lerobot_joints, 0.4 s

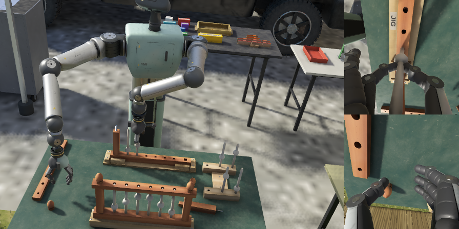R joints 84 59 -120 76 -45 3 11, 558 -480 865, 17 3 -98, -16 99 1, 49, tips 0 -34 145, 23 33 147, 0 33 147, -23 33 147. L joints 92 -8 -115 100 -63 0 7, 350 -95 932, -4 0 -100, 98 -18 -4, 6, tips 0 10 143, 23 -82 144, 0 -14 145, -23 -89 140. Torso joints 851. Base. Camera 1878 -232 2199, -80 17 -57, 14 99 9
{"right_j1.pos": 83.9, "right_j2.pos": 58.7, "right_j3.pos": -119.8, "right_j4.pos": 75.7, "right_j5.pos": -45.3, "right_j6.pos": 3.4, "right_j7.pos": 11.0, "right_grip.pos": 39, "right_thumb_x.pos": 0.0, "right_thumb_y.pos": -34.1, "right_thumb_z.pos": 144.7, "right_index_x.pos": 23.0, "right_index_y.pos": 32.5, "right_index_z.pos": 146.5, "right_middle_x.pos": 0.0, "right_middle_y.pos": 32.6, "right_middle_z.pos": 146.7, "right_ring_x.pos": -23.0, "right_ring_y.pos": 32.9, "right_ring_z.pos": 146.7, "left_j1.pos": 92.1, "left_j2.pos": -8.4, "left_j3.pos": -115.4, "left_j4.pos": 99.7, "left_j5.pos": -63.5, "left_j6.pos": -0.2, "left_j7.pos": 6.6, "left_grip.pos": 5, "left_thumb_x.pos": 0.0, "left_thumb_y.pos": 10.3, "left_thumb_z.pos": 143.4, "left_index_x.pos": 23.0, "left_index_y.pos": -82.0, "left_index_z.pos": 143.8, "left_middle_x.pos": 0.0, "left_middle_y.pos": -13.6, "left_middle_z.pos": 144.7, "left_ring_x.pos": -23.0, "left_ring_y.pos": -89.1, "left_ring_z.pos": 140.0, "t1.pos": 851.3, "forward.pos": 0.0, "left.pos": 0.0, "turn_left.pos": 0.0}

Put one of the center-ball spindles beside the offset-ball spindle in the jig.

{"right_j1.pos": 84.1, "right_j2.pos": 58.8, "right_j3.pos": -119.7, "right_j4.pos": 75.8, "right_j5.pos": -45.5, "right_j6.pos": 3.5, "right_j7.pos": 11.0, "right_grip.pos": 39, "right_thumb_x.pos": 0.0, "right_thumb_y.pos": -34.5, "right_thumb_z.pos": 144.8, "right_index_x.pos": 23.0, "right_index_y.pos": 32.8, "right_index_z.pos": 146.6, "right_middle_x.pos": 0.0, "right_middle_y.pos": 32.9, "right_middle_z.pos": 146.8, "right_ring_x.pos": -23.0, "right_ring_y.pos": 32.7, "right_ring_z.pos": 146.8, "left_j1.pos": 91.7, "left_j2.pos": -8.4, "left_j3.pos": -116.0, "left_j4.pos": 99.8, "left_j5.pos": -63.3, "left_j6.pos": -0.9, "left_j7.pos": 6.7, "left_grip.pos": 4, "left_thumb_x.pos": 0.0, "left_thumb_y.pos": 11.1, "left_thumb_z.pos": 143.3, "left_index_x.pos": 23.0, "left_index_y.pos": -81.6, "left_index_z.pos": 144.0, "left_middle_x.pos": 0.0, "left_middle_y.pos": -13.4, "left_middle_z.pos": 145.2, "left_ring_x.pos": -23.0, "left_ring_y.pos": -89.3, "left_ring_z.pos": 140.0, "t1.pos": 849.8, "forward.pos": 0.0, "left.pos": 0.0, "turn_left.pos": 0.0}
